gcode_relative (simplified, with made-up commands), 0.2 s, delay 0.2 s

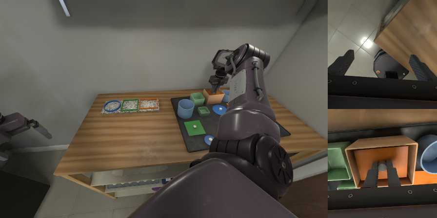R 363 -771 88, 0 0 -100, -53 -85 0, 16. L 587 181 184, 0 0 -100, 0 -100 0, 110. Base. Head -42 44. Camera 117 -58 554, 53 -48 -70, -67 -74 0

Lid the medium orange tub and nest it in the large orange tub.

T1 G91 G1 X0.1 Y-0.5 Z-1.6 A0.0 B0.0 C0.0 S0.0
